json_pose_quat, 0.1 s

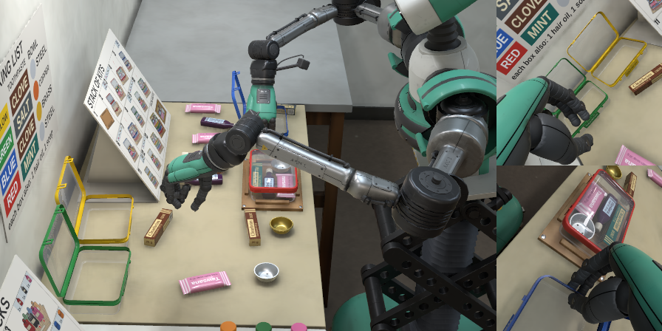R 433 -182 48, 0 -20 -98, 1 98 -20, 0, tips 15 40 124, 23 53 125, 6 54 124, -10 40 63, -21 39 57. L 599 342 203, 8 -3 -100, -94 32 -9, 17, tips 15 -31 124, 24 -62 126, 6 -62 125, -10 -40 66, -21 -39 59. Base. Camera 488 1582 1075, 0 -84 -54, -100 0 1
{"right": {"position": [0.433, -0.182, 0.048], "rotation": [0.002, 0.005, 0.995, -0.100], "gripper": 0.000, "thumb": [0.015, 0.040, 0.124], "index": [0.023, 0.053, 0.125], "middle": [0.006, 0.054, 0.124], "ring": [-0.010, 0.040, 0.063], "little": [-0.021, 0.039, 0.057]}, "left": {"position": [0.599, 0.342, 0.203], "rotation": [0.024, -0.582, 0.812, -0.038], "gripper": 0.017, "thumb": [0.015, -0.031, 0.124], "index": [0.024, -0.062, 0.126], "middle": [0.006, -0.062, 0.125], "ring": [-0.010, -0.040, 0.066], "little": [-0.021, -0.039, 0.059]}, "base": [0.000, 0.000, 0.000]}

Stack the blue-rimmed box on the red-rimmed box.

{"right": {"position": [0.433, -0.180, 0.083], "rotation": [0.003, 0.005, 0.995, -0.101], "thumb": [0.017, 0.058, 0.116], "index": [0.021, 0.044, 0.121], "middle": [0.005, 0.046, 0.120], "ring": [-0.010, 0.040, 0.061], "little": [-0.020, 0.039, 0.054]}}
